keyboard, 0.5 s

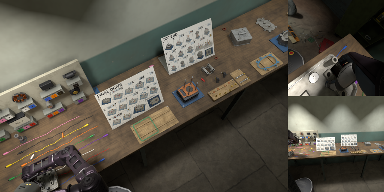R -694 1354 129, 24 97 10, -73 25 -63, 50, tips 16 9 104, 16 73 105, 3 71 105, -11 68 102, -23 65 91. Base. Camera 1407, -5 88 48, 100 5 0

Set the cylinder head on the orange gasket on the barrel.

> d29 r58 w26 x15 middle 0 -1 -1 little 0 1 1
